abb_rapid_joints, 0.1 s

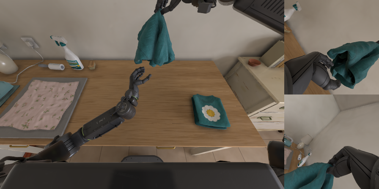R joints 111 49 -91 97 123 -27 -17, 577 -59 1281, 35 55 -76, 41 64 65, 0, tips 11 30 105, 18 43 106, 2 42 107, -10 38 103, -24 40 92. L joints 21 25 -56 121 -53 -46 172, 498 -19 1063, 54 -81 23, -83 -55 0, 43, tips 13 -12 104, 18 -68 105, 4 -68 105, -10 -69 102, -23 -70 92. Torso joints 743. Base. Head 0 54. Camera 126 -1 1403, 58 0 -81, 0 -100 0
T_ROB_R: MoveAbsJ [111.0,48.5,-91.2,96.7,123.1,-26.5,-17.4], vmax, fine, tool0;
T_ROB_R: g_MoveTo 0.0;
T_ROB_R: Set_thumb [11.1,30.3,104.9];
T_ROB_R: Set_index [18.1,43.2,105.8];
T_ROB_R: Set_middle [1.6,41.8,107.4];
T_ROB_R: Set_ring [-10.4,38.5,102.6];
T_ROB_R: Set_little [-23.5,39.8,92.0];
T_ROB_L: MoveAbsJ [21.2,25.1,-55.6,120.6,-53.2,-45.6,172.0], vmax, fine, tool0;
T_ROB_L: g_MoveTo 43.2;
T_ROB_L: Set_thumb [13.0,-12.0,104.2];
T_ROB_L: Set_index [17.6,-67.5,105.2];
T_ROB_L: Set_middle [3.5,-68.1,105.2];
T_ROB_L: Set_ring [-10.4,-68.8,102.2];
T_ROB_L: Set_little [-23.0,-70.4,91.5];
Set_torso [743.4];
Set_base [0.0,0.0,0.0];
Set_head [-0.1,54.4];

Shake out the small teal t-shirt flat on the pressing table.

T_ROB_R: MoveAbsJ [111.1,48.5,-91.2,96.7,123.0,-26.5,-17.4], vmax, fine, tool0;
T_ROB_R: Set_thumb [18.0,67.9,83.2];
T_ROB_R: Set_index [15.1,20.8,94.1];
T_ROB_R: Set_middle [5.2,27.8,99.2];
T_ROB_R: Set_ring [-10.4,38.8,102.6];
T_ROB_R: Set_little [-23.4,40.1,91.9];
T_ROB_L: MoveAbsJ [18.3,20.5,-49.0,119.2,-54.0,-38.6,171.0], vmax, fine, tool0;
T_ROB_L: g_MoveTo 44.9;
T_ROB_L: Set_thumb [13.1,-10.7,104.2];
T_ROB_L: Set_index [17.6,-68.3,105.1];
T_ROB_L: Set_middle [3.5,-68.2,105.3];
T_ROB_L: Set_ring [-10.4,-68.7,102.1];
T_ROB_L: Set_little [-23.0,-70.5,91.5];
